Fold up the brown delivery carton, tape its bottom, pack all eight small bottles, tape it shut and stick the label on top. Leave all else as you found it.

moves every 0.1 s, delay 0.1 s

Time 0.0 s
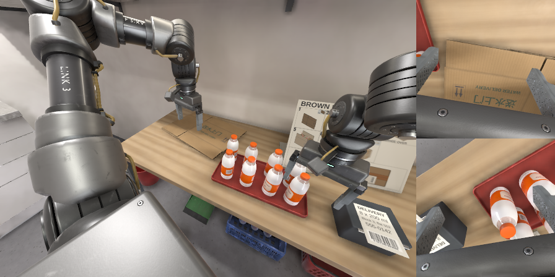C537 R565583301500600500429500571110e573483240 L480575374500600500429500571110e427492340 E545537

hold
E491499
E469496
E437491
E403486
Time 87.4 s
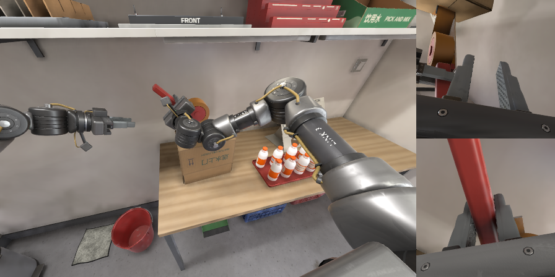C537 R456557384462489592567428519022e547540342 L416569365568538562433500574029e356563264 E483538

R435526481505500483500e444523492 L407477472506501493500
R436528481504500483500e447524488 L412478473505501493500
R438530481504500484500e446524485 L442485482504501496500
R444529483504500485500e449524482 L476494492
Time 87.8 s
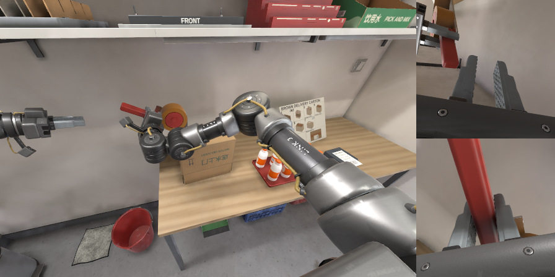C537 R430567376461493592546412513022e525549337 L383562356572528564433500574022e348559250 E483538

R465520489502499491500 L498499500
R488510497
R501503502499500502500
hold
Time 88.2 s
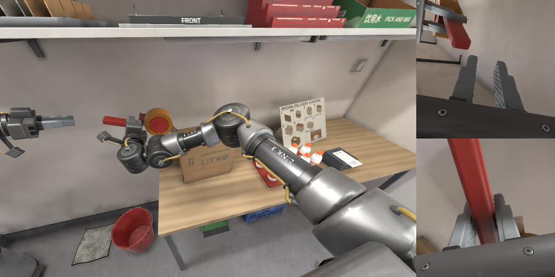C537 R421572373459495591536407510022e517553333 L382561355572527564434500575022e348559250 E483538

hold
hold
hold
L501500501
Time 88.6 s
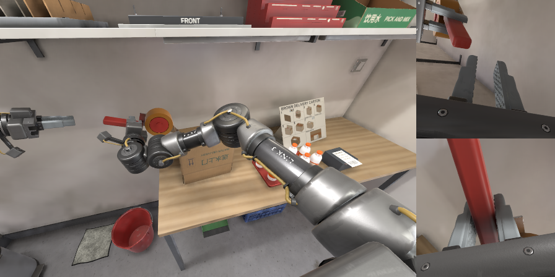C537 R421572373460495591536407510022e517553333 L382561355572527564434500575022e348559250 E483538

L501500501
hold
hold
R482513494502499495500 L532501509498499501500
R465526487504499488500 L565502517497499502500
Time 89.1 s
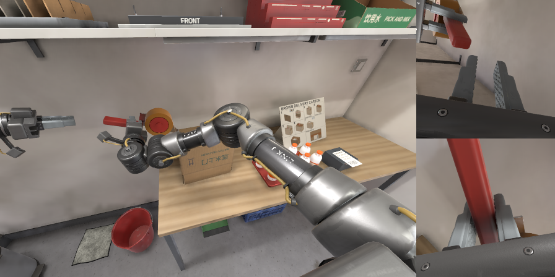C537 R421573374460495591535407510022e515554333 L383562356572528564433500575022e348559251 E483538

R460537485505499484500 L587502524497499503500e517510532
R469540489505500484500 L588501527496499504500e524500542
R483537494505500485500 L588503527495500506500
R493529497504500487500 L588507527494500508500
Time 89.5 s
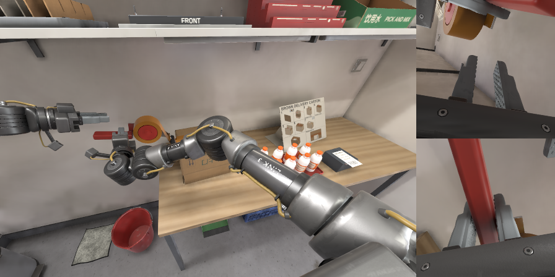C537 R407587368458497591515401504022e502562323 L416563365570534563433501574022e359561267 E483538

R500517500 L585512526492500510500
L581519524489500512500
L574529522486500515500
L565537519484499518500
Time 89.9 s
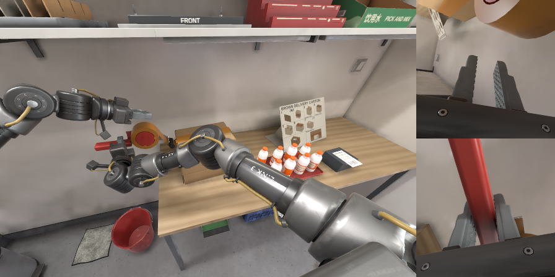C537 R405594368458499591507400502022e500564322 L452571376562555556433501574022e380554288 E483538

R501499499501500498500 L558542517482500520500
L551544515481500521500
R501498499501500498500 L542544512483500519500
L535544508486499516500e594480516
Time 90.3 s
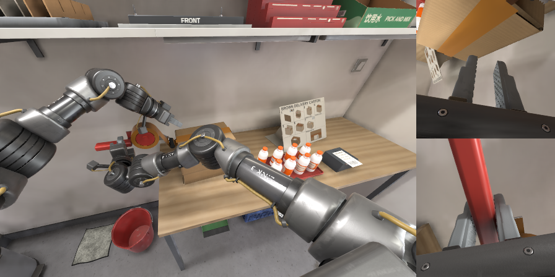C537 R406594368458499591506400501022e501564322 L472586382547579541433501575022e415542303 E483538

R500499500500500498500 L524541506491499511500e570493507
R500499499 L515535505496499506500e548506503
R505500501 L506522503e522509501
R509502503 L501510501500500501500
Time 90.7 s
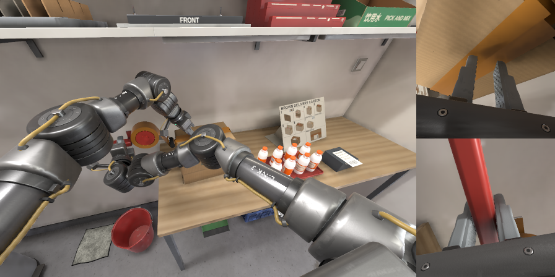C537 R406593368458499591505400502022e501564323 L481600385536588532433500574022e436541305 E483538

R510512504
R507521504501500499500
R507528505 L500507501
R507528505 L498504500499500500500
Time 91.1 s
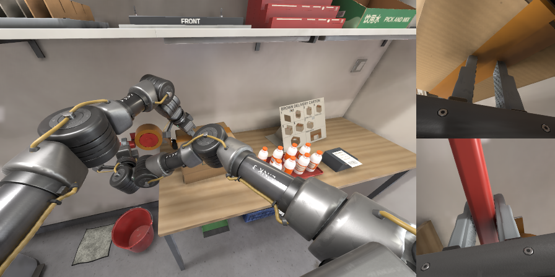C537 R409600369457498590507400501022e502566323 L482601385536588532433500574022e437541305 E483538

R507519504 L491487498501500499500
R506508504 L481468495503500496500
L472455492508500491500
R497499497 L466456488512500487500
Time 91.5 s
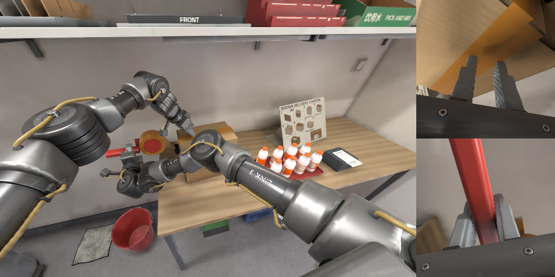C537 R410605370457499590506400501022e501568322 L477593383539585535433500574022e420539303 E483538

L459457486515500483500
L454456486517500481500
R502490501499500503500 L447457484517500480500
R504475501497500510500 L441461481517500481500e423530453
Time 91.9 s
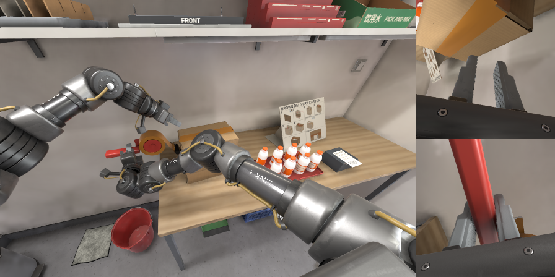C537 R410605369457499590505400501022e502568323 L461576379555566551432500574022e386548292 E483538

R507464501495500516500 L433468477515501483500
R511463502495500518500 L427475475513501486500
R516464504495500519500 L421483474510501489500
R519464506494500519500 L421489474507500492500
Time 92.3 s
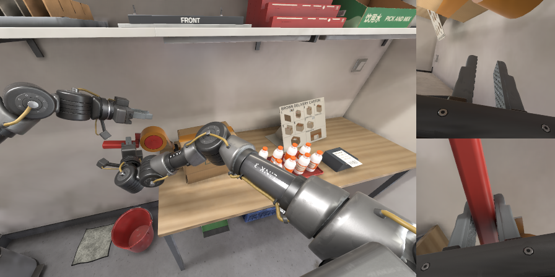C537 R414591371458495591531406510022e507561328 L430563369568540562432500574022e362558272 E483538

R522465508494500520500 L420494474505500494500
R525467508494500520500 L421497474504501495500
R528469509495500521500 L419498474504501496500
R529471509494500521500 L420498474504500496500
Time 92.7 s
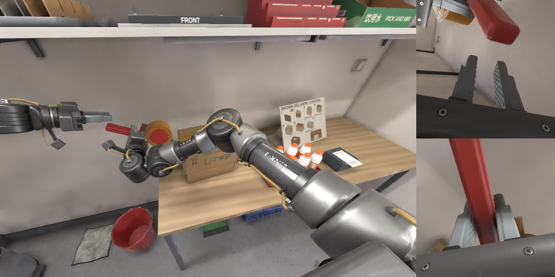C537 R422579373460493591554418517022e516553333 L401562360570532564433500574022e350560254 E483538

R531474510494500520500 L439499480
R533476511494500520500 L469499489
R534480511495500520500
R535483512495500519500 L503499501500500500500
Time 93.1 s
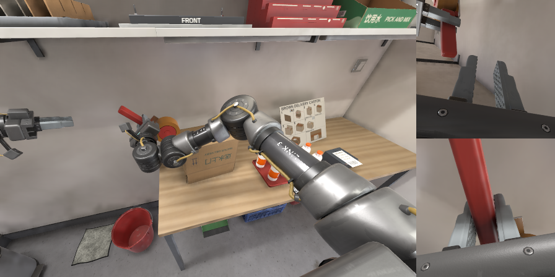C537 R435569377462489592576440524022e526545337 L381562354571528565432500574022e347558248 E483538

R528487509496500515500
R518492505497501509500
R498494498
R477492492501500498500
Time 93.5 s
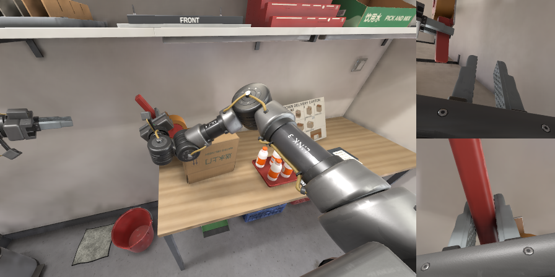C537 R444565380465488593586457527022e530542338 L381561354571527565432500574022e347558248 E483538

R465481489502500495500
R465467488503500493500
R478455491502500493500
R496452496502499495500
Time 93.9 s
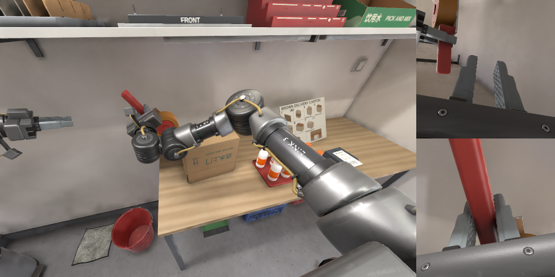C537 R431554376465488593583449525022e525546336 L382562354571527565432500574022e347558248 E483538

R517457504
R533467510
R547480515e545497512
R558490519
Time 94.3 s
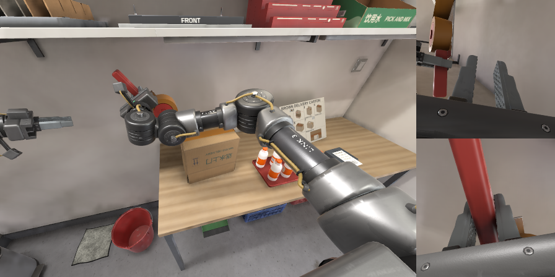C537 R439541378464488592582448525022e537544340 L381561354571527565432500574022e347558248 E483538

R566496521
R571497522500500501500
R576497523499501502500
R578497524499501503500e578515495
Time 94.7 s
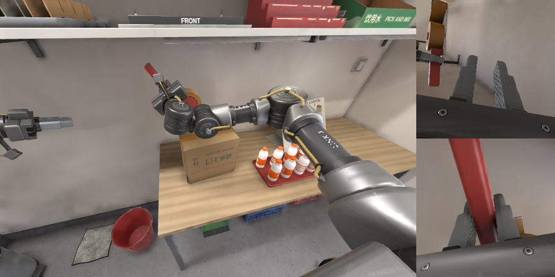C537 R465540386464488592582449526022e565545342 L381562354571527565432500574022e347559248 E483538

R581496526499500505500e582524488
R583496526498500507500e580534479
R590493528497500511500
R599492531496500515500
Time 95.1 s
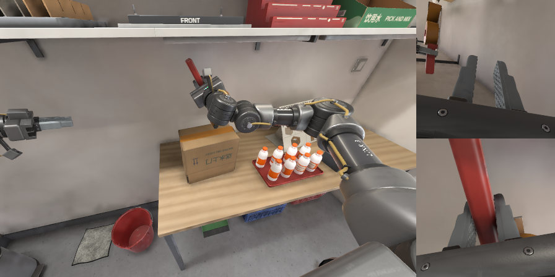C537 R498539396465487593587458527022e597556335 L381562354571528565432500574022e347559248 E483538

R604493532495500517500
R604496531494500517500
R580497524495501513500
R540498511498501506500
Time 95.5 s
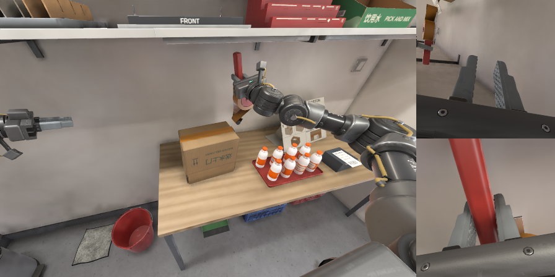C537 R539537409468486594594482529022e623558317 L381562354571528565432500574022e346559248 E483538

hold
R496498500
hold
R500498499500500500500
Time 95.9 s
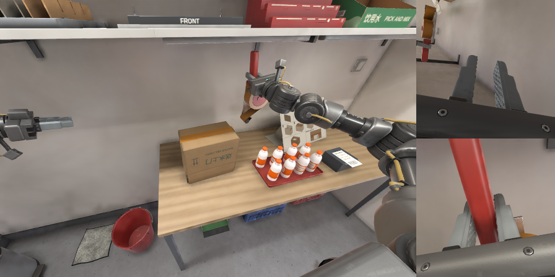C537 R544537411469486594595485529022e625558316 L382562354571527565432500574022e347559248 E483538

hold
L502499499
L501499498
L500499498
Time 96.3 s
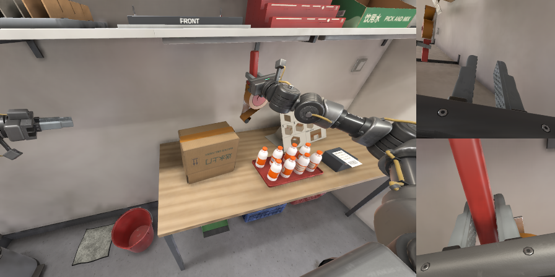C537 R544537411469486594595486529022e624558316 L382562354571528565432500574022e347559248 E483538

hold
hold
hold
R501501486501501498500e506498494
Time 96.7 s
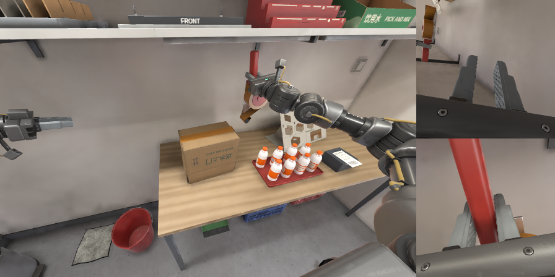C537 R544537411469486594595486529022e624558316 L382561354571528565432500574022e347559247 E483538

R501505471502502495500e512498488
R503514454502501493500
R505524445502500493500
R505537444502498494500 L501498499
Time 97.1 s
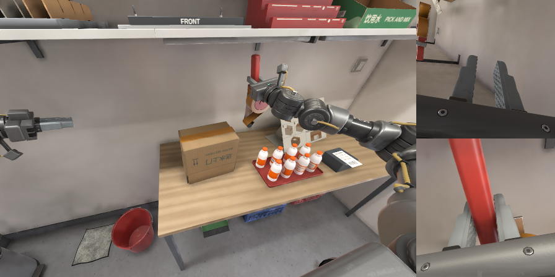C537 R545541398470487594594479527022e631558309 L382562354571528565432500574022e347559247 E483538

R505545451500496497500
R504543467492497502500
R502537479482500507500
R500531486477502509500
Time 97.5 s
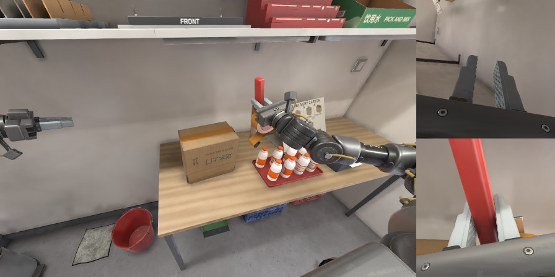C537 R546557381466493594593481532022e636562301 L382561354571528565432500574022e346559247 E483538

R500527489478503508500e501471501
R502525491480504507500e496466509
R503525492480505507500
R504526492479507508500
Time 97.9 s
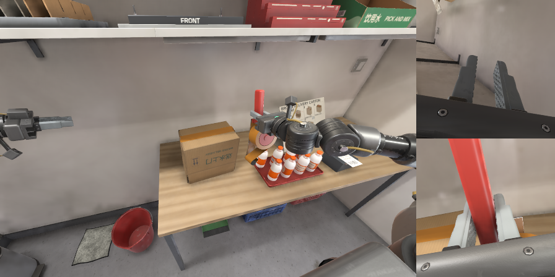C537 R546568377469517594595502531022e635550304 L382561354571528565432500574022e347559248 E483538

R504527493479508508500e475464527
R503530492477510508500e472464525
R502536491474512509500e469467526
R502540489472515509500e467470526
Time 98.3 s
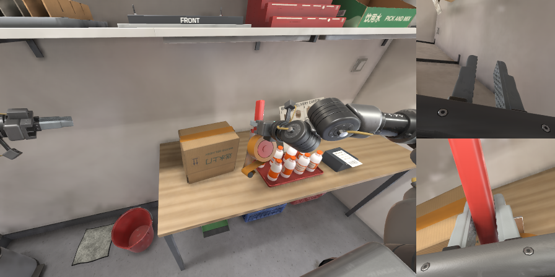C537 R548581373476544586596524514022e626538313 L382561354571528565432500574022e347559248 E483538

R502543488470517509500e465471523
R501543487471519508500e469476520
R499543486472520507500e469485520
R498543486473521506500e468488519
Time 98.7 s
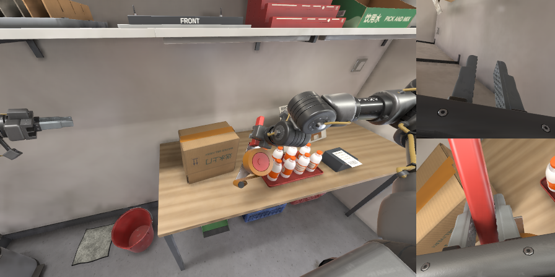C537 R548596369487569571592535483022e614529321 L382561354571528565432500574022e347559247 E483538

R498543486473522504500e468491519
R498542486474523503500e469495518
R497541486475524502500e468505519
R496541485476525501500e468511519
